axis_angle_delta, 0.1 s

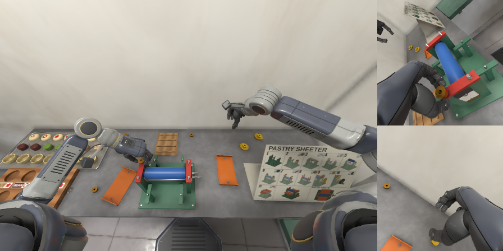R 531 -210 1088, -1 1 -100, 100 2 -1, 44, tips 15 17 124, 24 76 126, 6 76 126, -10 40 66, -21 39 59. L 361 206 1020, 2 0 -100, 0 100 0, 26, tips 15 -25 124, 24 -65 125, 7 -67 125, -10 -43 56, -22 -41 51. Base. Head 0 48. Camera 112 0 1529, 67 0 -75, 0 -100 0

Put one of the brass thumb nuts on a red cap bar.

right position: 1.4 4.6 -4.0; rotation: -0.07 -0.06 -1.00 7.5; gripper: 4.4; thumb: 0.0 0.0 0.0; index: 0.0 0.0 0.0; middle: 0.0 0.0 0.0; ring: 0.0 0.0 0.0; little: 0.0 0.0 0.0
left position: -0.1 0.0 0.6; gripper: 3.8; thumb: 0.0 0.6 0.0; index: 0.0 -0.8 0.0; middle: -0.1 -0.6 0.0; ring: 0.0 0.1 0.3; little: 0.0 0.1 0.3
base: 0.0 0.0 0.0
